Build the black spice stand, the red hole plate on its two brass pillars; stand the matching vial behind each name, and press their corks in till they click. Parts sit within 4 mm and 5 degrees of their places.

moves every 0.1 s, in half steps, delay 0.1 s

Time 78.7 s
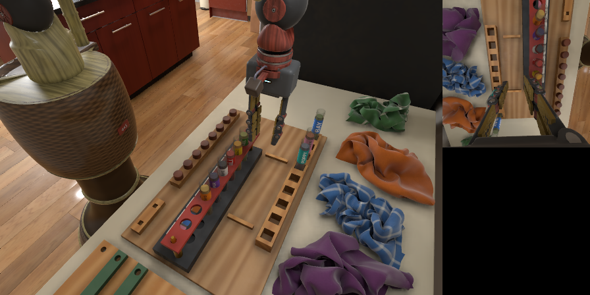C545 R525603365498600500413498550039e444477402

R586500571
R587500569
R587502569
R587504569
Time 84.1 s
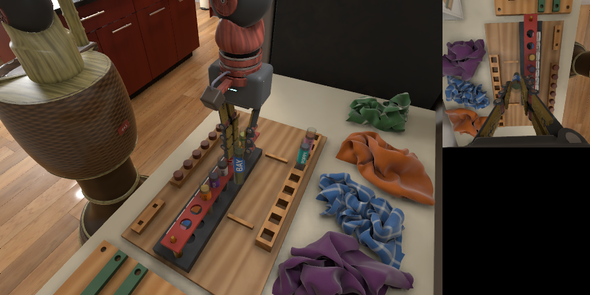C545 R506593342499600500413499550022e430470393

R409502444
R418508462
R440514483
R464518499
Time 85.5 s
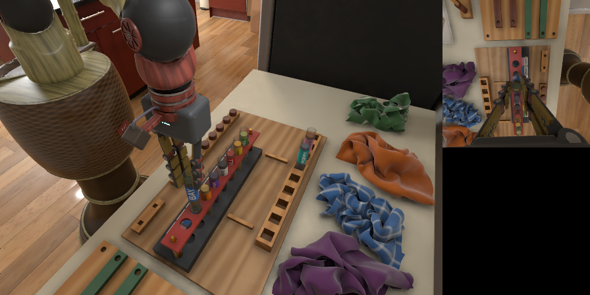C545 R482597328499600500413499550022e420467388

hold
R499498504
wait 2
R502502502
R502510502
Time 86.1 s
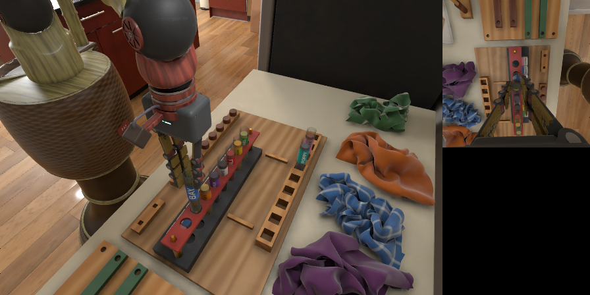C545 R482597328499600500413499550022e420467388

R501528504
R500546502
R499560504
R498566502
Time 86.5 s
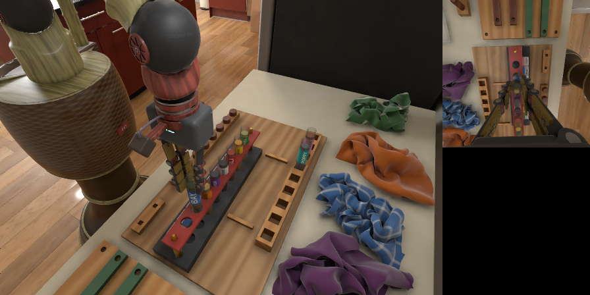C545 R482603328499600500413499550022e422470386

R497560504
R498546502
R499530504
R499536504498500500517
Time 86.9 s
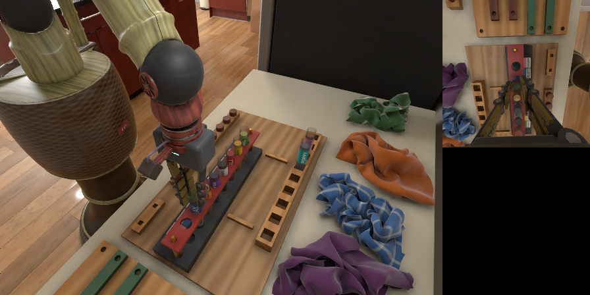C545 R482613328498600500413499550022e425475383

hold
hold
R497534507500500498500
hold
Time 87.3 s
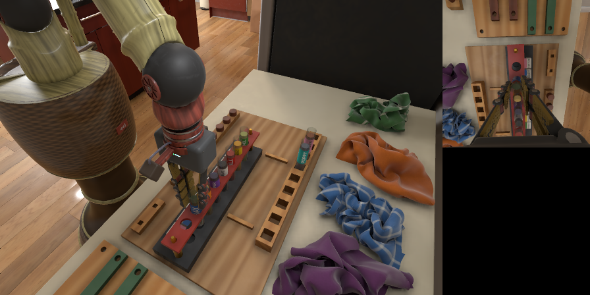C545 R482616328497600500413498549026e427477382

hold
R493488507
hold
hold
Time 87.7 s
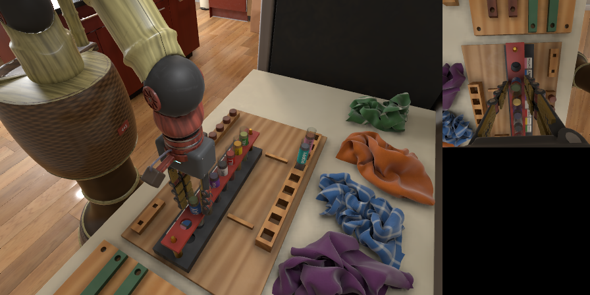C545 R482617328499600500413499549039e426477382

hold
hold
hold
hold
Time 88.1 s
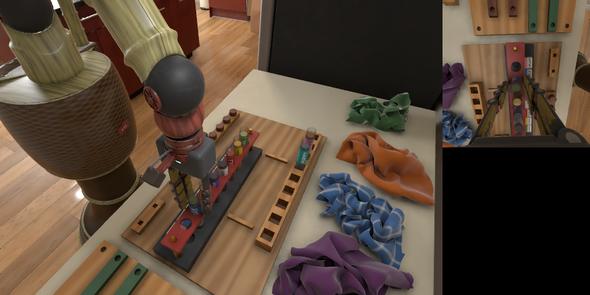C545 R482618328499600500413499549039e426477382

R498456502
R505422507
R534416525
R564448551
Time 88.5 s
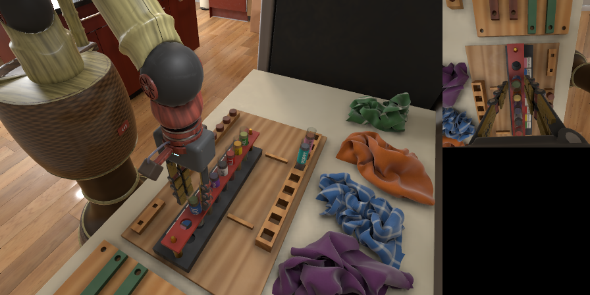C545 R483611328499600500413500550039e424473384

R586476563
R594486564
R593492566
R592490566
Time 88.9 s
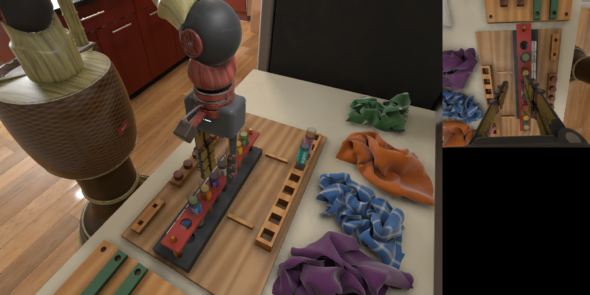C545 R498604339499600500413499550039e430473390

R589494567
R590494565500502498500
R591498568
R592498566
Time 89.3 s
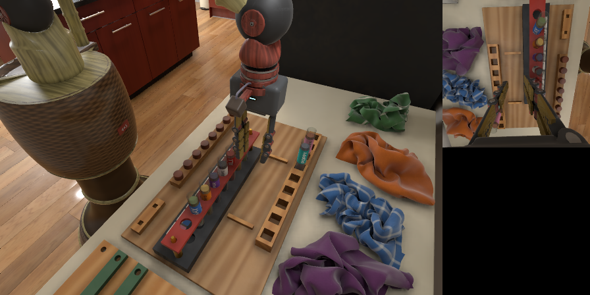C545 R516603352498600500413499550039e440477396

R592500566
R590502565
R590504565
R588506563
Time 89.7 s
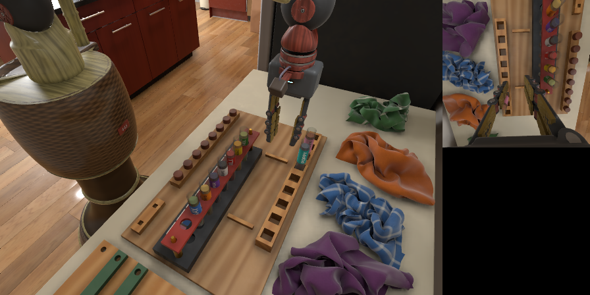C545 R535604365498600500414499550039e450484401

R581510558
R567512547
R545512533
R527512519
